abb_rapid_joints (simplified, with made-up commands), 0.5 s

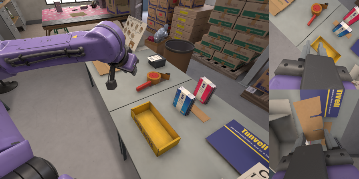R joints 133 70 58 98 -34 -120 -2, 482 -399 242, 0 0 -100, 92 -38 0, 59. L joints 155 61 55 125 -62 -90 84, 493 236 354, 64 4 -77, 0 -100 -5, 27. Torso joints 694. Base. Head 26 43. Camera 125 37 636, 66 32 -68, 44 -90 0
T_ROB_R: MoveAbsJ [133.4,70.4,57.8,98.0,-34.3,-120.0,-2.1], v10, fine, tool0;
T_ROB_R: g_MoveTo 59.4;
T_ROB_L: MoveAbsJ [154.6,61.4,55.5,124.5,-61.8,-89.6,84.2], v10, fine, tool0;
T_ROB_L: g_MoveTo 26.5;
Set_torso [694.0];
Set_base [0.0,0.0,0.0];
Set_head [26.1,42.6];

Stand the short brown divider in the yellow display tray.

T_ROB_R: MoveAbsJ [133.4,70.5,57.8,98.1,-34.4,-120.0,-2.1], v400, fine, tool0;
T_ROB_R: g_MoveTo 55.6;
T_ROB_L: MoveAbsJ [154.6,61.3,55.5,124.6,-61.7,-89.6,84.3], v300, fine, tool0;
Set_base [0.0,0.0,14.6];
